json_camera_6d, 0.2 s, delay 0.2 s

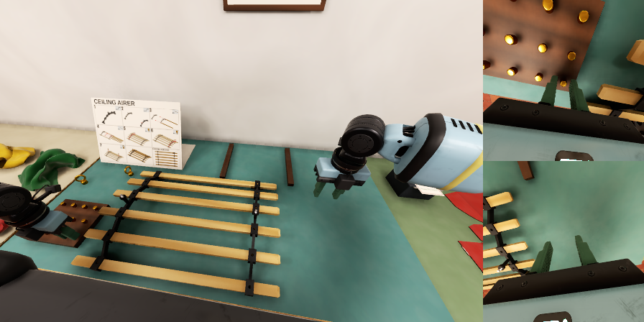R 254 97 483, 0 72 69, 99 9 -9, 44. L -548 236 512, 2 72 70, 99 6 -9, 24. Base. Head 8 44. Camera 562, 0 -72 -69
{"right": {"position": [0.254, 0.097, 0.483], "rotation": [0.133, -0.685, 0.716, 0.991, 0.094, -0.093], "gripper": 0.044}, "left": {"position": [-0.548, 0.236, 0.512], "rotation": [0.110, -0.693, 0.712, 0.994, 0.063, -0.092], "gripper": 0.024}, "base": [0.000, 0.000, 0.000], "head": [0.139, 0.767]}

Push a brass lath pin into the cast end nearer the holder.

{"right": {"position": [0.254, 0.097, 0.483], "rotation": [0.133, -0.684, 0.717, 0.991, 0.093, -0.094], "gripper": 0.044}, "left": {"position": [-0.548, 0.236, 0.513], "rotation": [0.110, -0.694, 0.712, 0.994, 0.063, -0.092], "gripper": 0.002}, "base": [0.000, 0.000, 0.000], "head": [0.142, 0.765]}
